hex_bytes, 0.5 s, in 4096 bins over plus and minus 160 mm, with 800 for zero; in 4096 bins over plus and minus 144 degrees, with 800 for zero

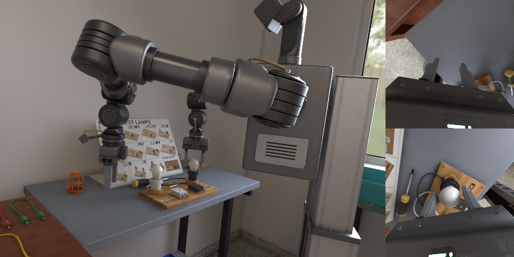R 32 304 1138, 0 100 0, 100 0 -5, 57. L -232 287 789, 0 100 0, -3 0 100, 50. Base. Camera 403, 1 12 99, 100 -9 0

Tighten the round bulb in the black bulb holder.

8007FA8047FA802839A688008008008008008008B7800800800
